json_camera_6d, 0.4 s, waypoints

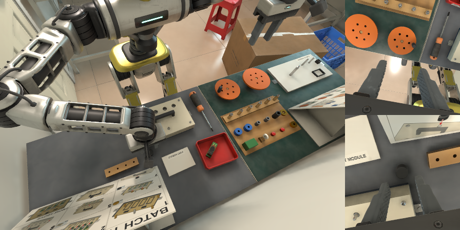R -85 115 603, -5 47 88, -91 34 -23, 40. L 274 -240 529, -5 47 88, -91 33 -23, 50. Base. Camera 1451, 5 -48 -88
{"right": {"position": [-0.085, 0.115, 0.603], "rotation": [0.405, 0.816, -0.412, -0.913, 0.337, -0.229], "gripper": 0.040}, "left": {"position": [0.274, -0.240, 0.529], "rotation": [0.402, 0.815, -0.417, -0.914, 0.333, -0.230], "gripper": 0.050}, "base": [0.000, 0.000, 0.000]}

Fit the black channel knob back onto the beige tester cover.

{"right": {"position": [-0.086, 0.141, 0.642], "rotation": [0.405, 0.815, -0.414, -0.913, 0.337, -0.229], "gripper": 0.040}, "left": {"position": [0.274, -0.240, 0.529], "rotation": [0.402, 0.815, -0.416, -0.914, 0.333, -0.230], "gripper": 0.050}, "base": [0.000, 0.000, 0.000]}
